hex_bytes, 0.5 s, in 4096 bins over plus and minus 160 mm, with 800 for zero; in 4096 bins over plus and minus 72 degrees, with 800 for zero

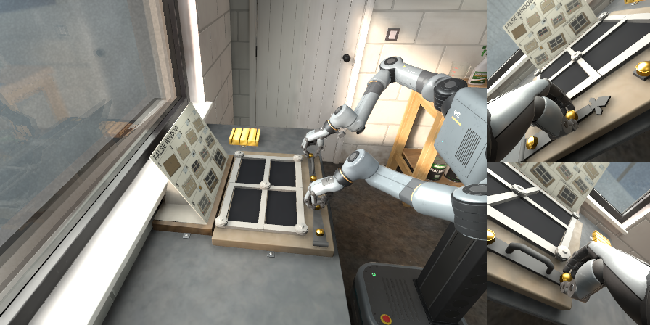R 298 690 1059, -1 100 0, -97 -1 26, 16, tips 16 31 123, 25 64 124, 6 63 124, -13 40 60. L 255 691 734, 0 100 -1, 100 0 -9, 16, tips 16 -30 123, 25 -63 124, 6 -63 124, -13 -40 59. Base. Camera 718, -1 57 82, 100 1 0

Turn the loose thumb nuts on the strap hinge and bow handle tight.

7FC8058007FD7FBD09FC57F47C982880081C8108008228197FF80D7E97FB80E801803806D08FC97FE84F81B8007CD80E8007E58047FF7F37E9800800800
